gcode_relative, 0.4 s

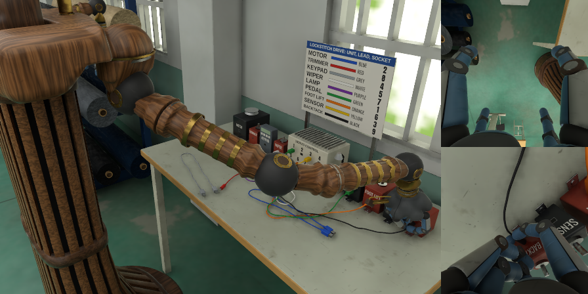R 734 -788 837, 34 -3 -94, 94 -8 34, 0, tips 0 33 125, 10 -3 164, -1 -29 69, -9 -3 164. L 400 649 1162, 0 0 -100, 67 -74 0, 195, tips 0 110 179, 110 0 179, 0 -110 179, -110 0 179. Base. Camera -351 -1149 1640, 57 69 -45, 77 -64 -2

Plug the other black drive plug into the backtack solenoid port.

T1 G91 G1 X-0.2 Y0.1 Z0.3
T1 M100 (index) 4.4 3.1 1.3
T1 M100 (ring) -4.4 2.5 1.2
